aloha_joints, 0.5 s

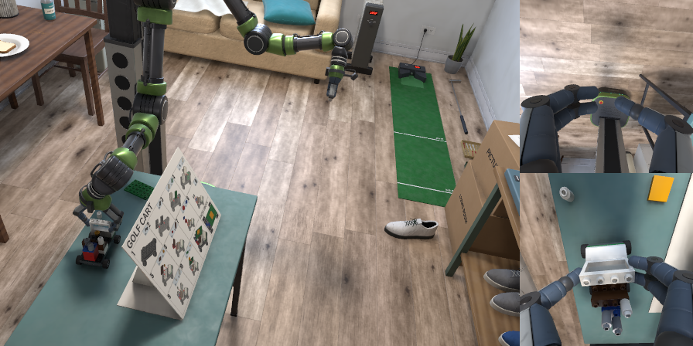R joints 81 12 85 -39 -95 -95, 88 -684 78, 1 0 -100, 99 16 1, 56, tips 0 -37 136, 12 37 137, -12 36 137. L joints 0 33 75 41 -101 104, 658 150 205, 0 0 -100, 5 -100 0, 20, tips 0 19 129, 12 -18 131, -12 -18 131. Torso joints 674. Base. Camera 699 -1509 1142, -13 75 -64, 96 25 10
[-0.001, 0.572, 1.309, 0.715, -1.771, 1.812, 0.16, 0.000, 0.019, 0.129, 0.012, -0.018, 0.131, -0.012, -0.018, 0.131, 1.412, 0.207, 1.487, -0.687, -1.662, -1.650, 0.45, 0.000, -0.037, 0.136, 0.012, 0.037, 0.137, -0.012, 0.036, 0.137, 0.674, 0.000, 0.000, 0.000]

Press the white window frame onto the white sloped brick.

[-0.001, 0.572, 1.311, 0.716, -1.772, 1.813, 0.16, 0.000, 0.019, 0.129, 0.012, -0.018, 0.131, -0.012, -0.018, 0.131, 1.412, 0.212, 1.498, -0.687, -1.677, -1.664, 0.52, 0.000, -0.041, 0.142, 0.012, 0.042, 0.144, -0.012, 0.041, 0.143, 0.674, 0.000, 0.000, 0.000]
